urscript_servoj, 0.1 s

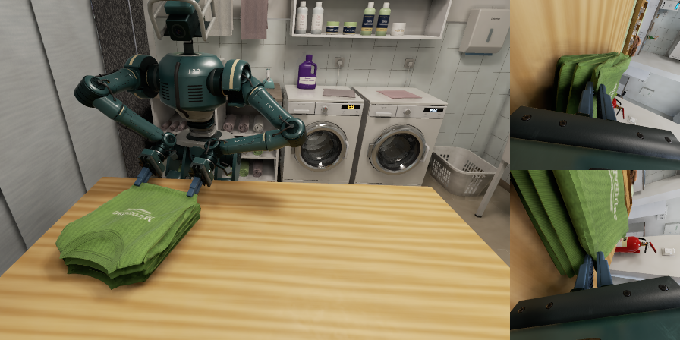R joints 93 -2 -137 120 -155 99 57, 419 -40 87, 89 -7 -45, 45 -4 89, 7. L joints 53 54 -100 132 -18 -76 7, 431 167 85, 89 -7 -46, 46 -4 89, 8. Torso joints 409. Base. Camera 1187 578 621, -86 -22 -46, -25 97 2
servoj([1.6313, -0.0348, -2.3963, 2.0922, -2.7092, 1.7332, 1.0015]) # right
rq_move(238) # right
servoj([0.9214, 0.9407, -1.7373, 2.2982, -0.3219, -1.3238, 0.1269]) # left
rq_move(238) # left
set_torso([0.409])
set_base([0.000, 0.000, 0.0000])

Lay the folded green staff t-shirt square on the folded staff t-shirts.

servoj([1.6177, -0.0453, -2.3994, 2.0929, -2.7109, 1.7489, 1.0092]) # right
rq_move(243) # right
servoj([0.9063, 0.9431, -1.7442, 2.3036, -0.3438, -1.3305, 0.1346]) # left
rq_move(243) # left
